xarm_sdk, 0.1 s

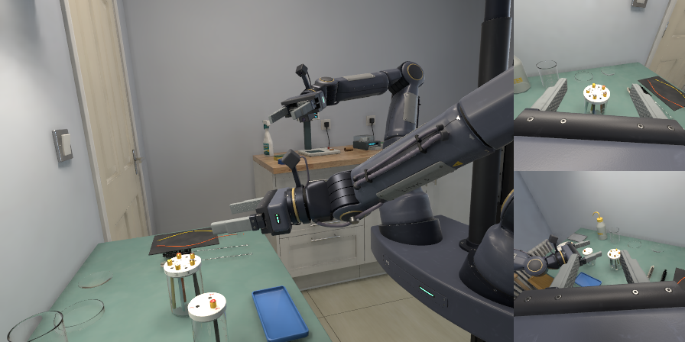R 412 -167 376, 77 57 -27, 57 -82 -9, 62. L 593 27 199, 89 -42 -18, -42 -91 0, 96. Camera 641 574 391, -19 -96 -19, -97 21 -8
right.set_servo_cartesian([411.6, -166.7, 376.0, -161.5, -73.5, 17.3])
right.set_gripper_position(481)
left.set_servo_cartesian([593.3, 27.5, 199.5, -179.7, -79.9, -25.4])
left.set_gripper_position(742)

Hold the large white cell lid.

right.set_servo_cartesian([451.1, -145.4, 352.9, -169.5, -69.0, 27.9])
right.set_gripper_position(461)
left.set_servo_cartesian([595.6, 27.0, 186.7, -179.5, -79.9, -25.6])
